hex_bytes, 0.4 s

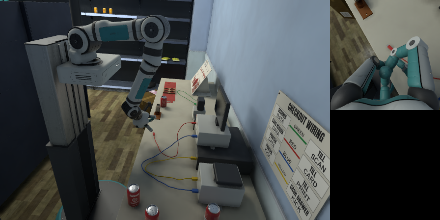R -76 662 1056, 31 75 59, 6 60 -80, 35, tips 0 17 121, 19 -10 106, 23 32 146, 13 -17 86, -37 -12 146. Base. Camera 760, 2 46 89, 100 -5 0

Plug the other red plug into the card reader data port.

6D986C8179576B74FAC438008008008008008008008008007FB8067F2800800800800800800
